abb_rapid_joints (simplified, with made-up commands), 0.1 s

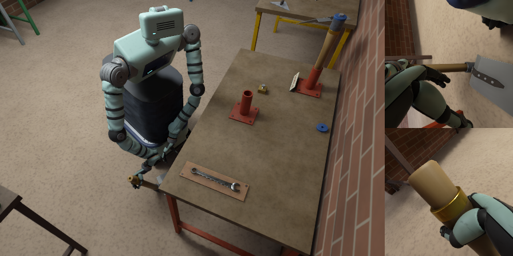R joints 42 34 -76 58 37 -105 -76, 396 -412 278, 68 -60 -42, -73 -60 -34, 0, tips 12 33 100, 18 49 102, 5 40 102. L joints 65 -1 -113 49 154 26 -153, 366 -124 247, 57 -4 -82, 32 93 18, 75, tips 13 5 105, 18 -83 105, 3 -83 106. Torso joints 22. Base. Camera 1125 -601 1657, -47 41 -78, 68 73 -3
T_ROB_R: MoveAbsJ [42.5,33.5,-75.8,58.0,36.7,-105.2,-76.3], v10, fine, tool0;
T_ROB_R: g_MoveTo 0.0;
T_ROB_R: Set_thumb [11.6,32.7,100.1];
T_ROB_R: Set_index [18.3,49.5,101.7];
T_ROB_R: Set_middle [4.9,40.0,101.5];
T_ROB_L: MoveAbsJ [64.9,-1.4,-112.5,48.6,153.5,25.9,-152.9], v10, fine, tool0;
T_ROB_L: g_MoveTo 75.0;
T_ROB_L: Set_thumb [13.1,4.6,104.6];
T_ROB_L: Set_index [18.0,-82.9,105.3];
T_ROB_L: Set_middle [2.9,-83.1,105.5];
Set_torso [22.4];
Set_base [0.0,0.0,0.0];

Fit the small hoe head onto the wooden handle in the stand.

T_ROB_R: MoveAbsJ [41.0,31.4,-70.3,57.4,42.2,-112.3,-72.2], v300, fine, tool0;
T_ROB_R: Set_thumb [13.7,58.5,87.2];
T_ROB_R: Set_index [17.0,40.2,98.7];
T_ROB_R: Set_middle [4.1,32.5,97.9];
T_ROB_L: MoveAbsJ [64.8,-1.4,-112.5,48.4,153.4,25.7,-152.8], v10, fine, tool0;
T_ROB_L: Set_middle [3.0,-83.3,105.5];
Set_base [0.1,0.1,0.0];
